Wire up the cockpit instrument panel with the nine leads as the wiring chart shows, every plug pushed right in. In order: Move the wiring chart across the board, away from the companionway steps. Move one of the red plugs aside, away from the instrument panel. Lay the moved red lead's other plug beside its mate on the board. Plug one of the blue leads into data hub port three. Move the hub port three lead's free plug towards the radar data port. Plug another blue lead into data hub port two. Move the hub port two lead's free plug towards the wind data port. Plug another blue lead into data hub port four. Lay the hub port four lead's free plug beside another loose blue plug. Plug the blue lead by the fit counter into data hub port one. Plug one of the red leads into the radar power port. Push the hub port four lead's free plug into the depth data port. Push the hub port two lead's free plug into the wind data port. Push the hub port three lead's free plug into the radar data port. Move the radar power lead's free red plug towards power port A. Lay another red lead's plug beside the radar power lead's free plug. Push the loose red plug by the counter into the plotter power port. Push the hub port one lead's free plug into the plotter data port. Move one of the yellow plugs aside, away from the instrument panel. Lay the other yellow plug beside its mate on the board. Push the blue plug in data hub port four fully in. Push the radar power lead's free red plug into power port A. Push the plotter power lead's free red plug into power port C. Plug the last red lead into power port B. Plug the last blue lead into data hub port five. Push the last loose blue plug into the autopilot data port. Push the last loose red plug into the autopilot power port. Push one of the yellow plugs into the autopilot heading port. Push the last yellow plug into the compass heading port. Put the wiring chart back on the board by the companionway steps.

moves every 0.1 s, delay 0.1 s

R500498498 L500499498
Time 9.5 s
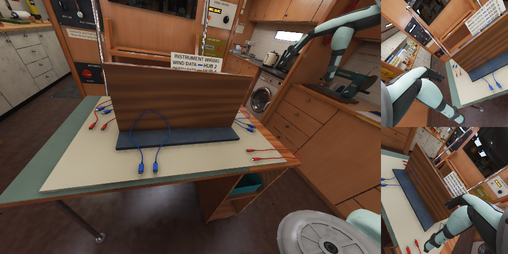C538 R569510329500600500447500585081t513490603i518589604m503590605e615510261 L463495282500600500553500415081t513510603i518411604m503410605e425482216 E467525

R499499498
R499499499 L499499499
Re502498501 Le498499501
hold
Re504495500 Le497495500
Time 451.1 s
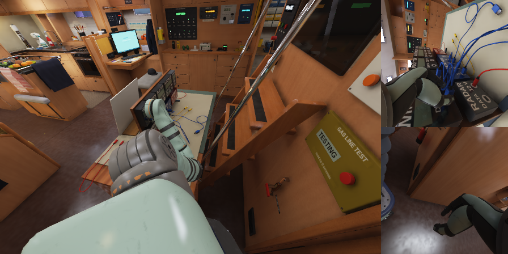C543 R565719168500600500579500561013t513522605i513557605m506537562e517613131 L445611386445582514480503402005t513474604i513451606m506462553e496620314 E562542

hold
hold
L499499499t503473488i505528486m500500501
Lt505464480i508536477
L497499499t505463479i508536476
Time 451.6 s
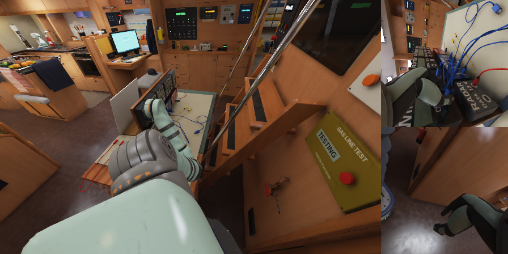C543 R565719168500600500579500561013t513522605i513557605m506537562e517613131 L445611386445582513480503402004t513473604i514451606m506462553e496620315 E562542

L495499499i508537475
L492499499m500500499
L490499500500499499500t505463479
L490499500
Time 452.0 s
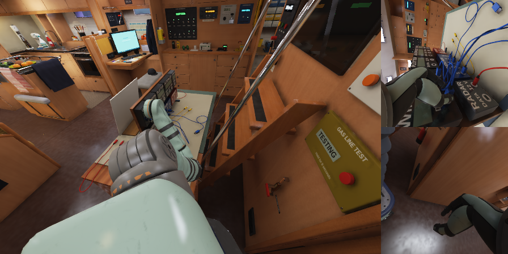C543 R565719168500600500579500561013t513522605i513557605m506537562e516613131 L444611386445582514480503402003t513472604i514451606m506462553e495620315 E562542

L490500499
L490500499
L490500499
L490501499
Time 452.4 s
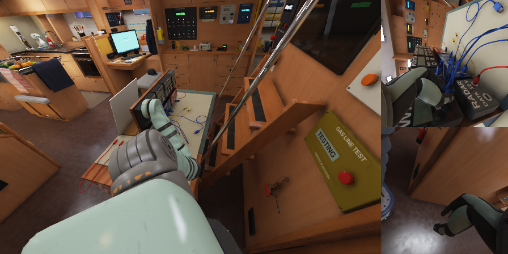C543 R565719168499600500579501561013t513522605i513557605m506537562e516613131 L442611387446583514480503402003t514472604i514451606m506462553e493620316 E562542

L492500499
L495499499
L497500500
L497500500
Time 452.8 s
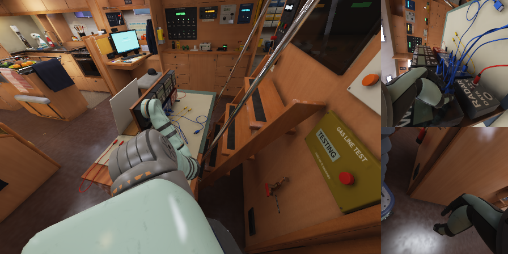C543 R565719168500600500579500561013t513522605i513557605m506537562e516613131 L442611387446583513480503402003t513472604i514451606m506462553e493620316 E562542

hold
hold
L498499499t504466482i507535478m500500501
L500497498500500500500t502480492i503520490m500500502
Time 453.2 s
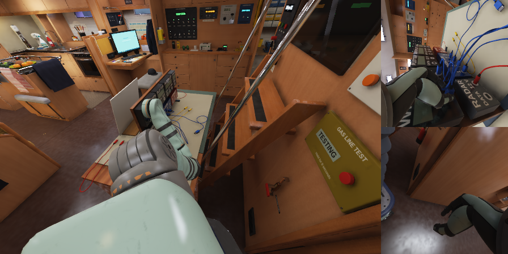C543 R565719168500600500579500561013t513522605i513557605m506537562e516613131 L443611387446583513481503402003t513472604i514451606m506462553e494620316 E562542

L502494498t500499499i500500498m500500505
L505490497t500501500i499498499m500501505
L512484496t500506500i498493499m500500505
L521481494500500502500t500507501i498493500
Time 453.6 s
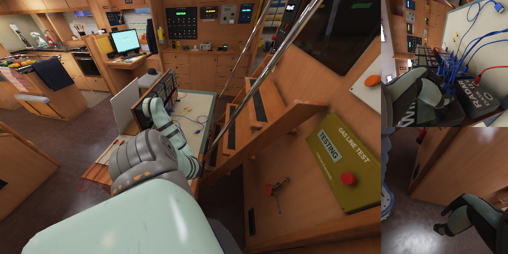C543 R566719168500600500579500561013t513522605i513557605m506537562e518613131 L444609386446583513481503402006t513473604i514448605m506462557e497619316 E562542

L530483493500501504500t500505501
L537487492500501506500t500502500i499497500m499500502
L541489491500501507500
L541490490500501507500i500501500
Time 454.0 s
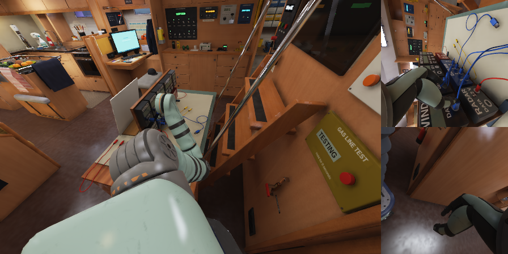C543 R566719168500600500579500561013t513522605i513557605m506537562e517613131 L458602383440579514479502402016t513479605i512439605m505462560e504618314 E562542

L532492492500500505500i500503500
L522493494500500503500i500505500m500501501
L511495496i500506499
L503497498i501508499
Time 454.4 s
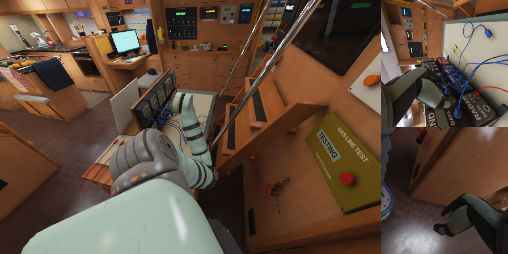C543 R565719168500600500579500561013t513522605i513557605m506537562e517613131 L471599380435575514479500402016t513479604i512437606m505463562e510618306 E562542

Li501509499m500500501
hold
Li500508499 B499499501
Li500508498 B495492507
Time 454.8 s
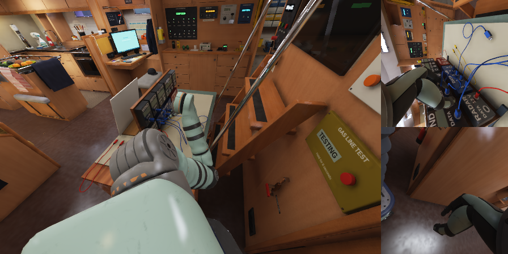C543 R566719167500600500579500561013t513522605i513557605m506537562e517613131 L471600380435575514479500402014t513479604i513441606m505463562e510618306 E562542

B488482517
B484474524
Li500507499 B485475523
Li500512498 B491486513
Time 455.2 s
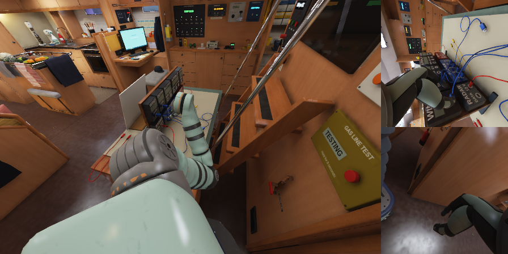C543 R566719166500600500579500561013t513522605i513557605m506537562e517613131 L471600379435575514479499402018t513479604i513434606m505463563e511617306 E562542

Li500520498 B497498510
Li500503500 B499505519
Li500496501 B500509527
B500508523
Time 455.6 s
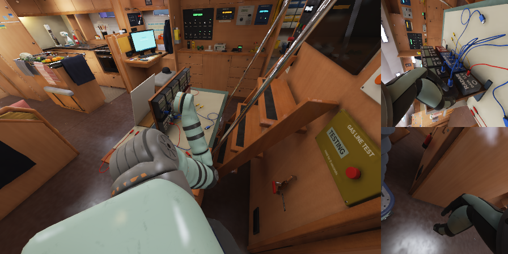C543 R565720169500600500579500561013t513522605i513557605m506537562e515613132 L471599381435574514479500402011t513479604i513448604m505463563e511618308 E562542

Li500496500
Li500498500
L501494493501500501500
L502497497
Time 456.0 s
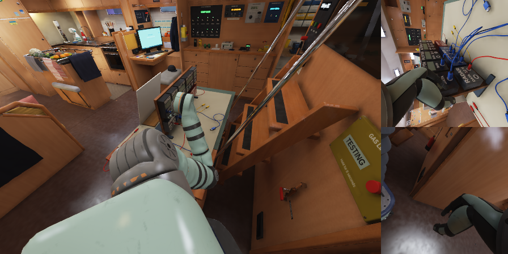C543 R566719168500600500579500561013t513522605i513557605m506537562e518613131 L471599380435575514479500402013t513479604i513444605m505463563e511618306 E562542

L500501502
hold
hold
hold
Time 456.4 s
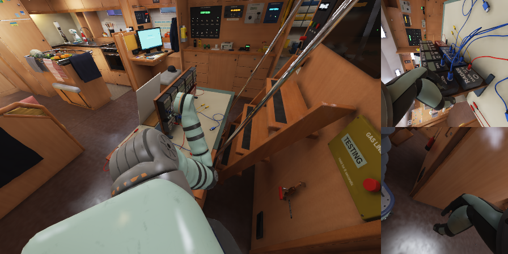C543 R566719168500600500579500561013t513522605i513557605m506537562e517613131 L471599380434574514479500402013t513479604i513443605m505463563e510618306 E562542

hold
hold
L507503504500498498500
L516509509499494495500
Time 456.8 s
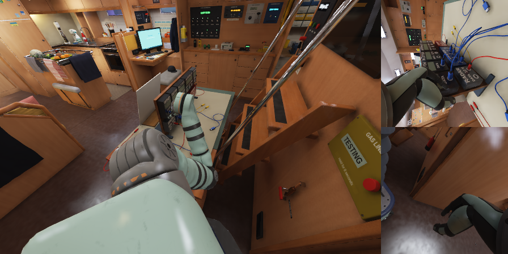C543 R566719168500600500579500561013t513522605i513557605m506537562e517613132 L471599381435574514479500402013t513479604i513443605m505463563e510618307 E562542

L527516515499490491500
L537521520499487488500
L543524523500486487500
L545526524501485486500
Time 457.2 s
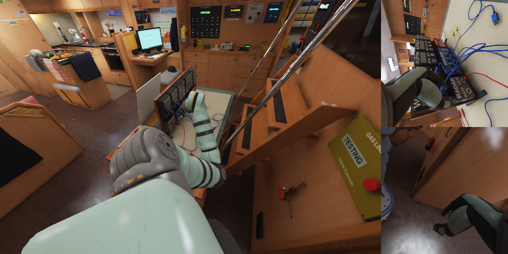C543 R566719168500600500579500561013t513522605i513557605m506537562e517613131 L485608387445583503496500400013t513479604i513443605m505463563e517614306 E562542

L546527525502484485500
L546527525503484485500
L545527524503485485500e511485511
L545527524504485485500e508486513
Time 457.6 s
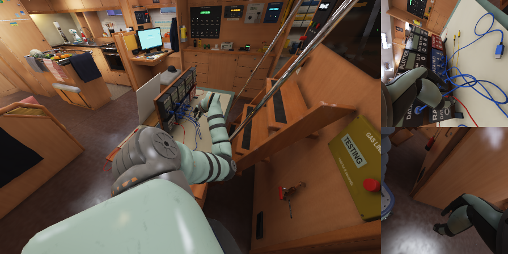C543 R565719168500600500579500561013t513522605i513557605m506537562e517613131 L506621398464593494521501402013t513479604i513443605m505463563e525606309 E562542

L545527524505484485500
L544527522505484486500
L537527519505486487500
L529528515506489489500
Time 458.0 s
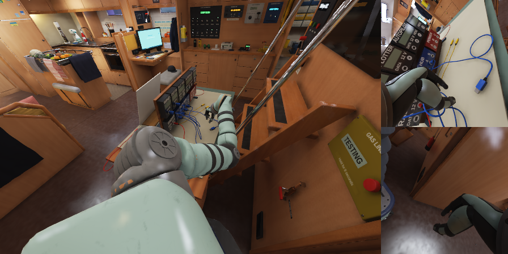C543 R565719168500600500579500561013t513522605i513557605m506537562e517613131 L526634408485599493544500410013t513479604i513443605m505463563e528599316 E562542

L515527507504493492500
L503525500502496495500
L497518498
L495512498
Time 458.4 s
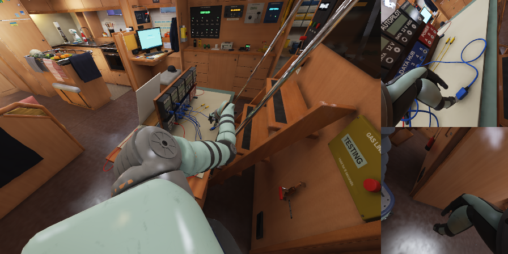C543 R565719168500600500579500561013t513522605i513557605m506537562e517613131 L533646410495600497553500415013t513479604i513443605m505463563e527598320 E562542

L496505498
hold
hold
hold
hold
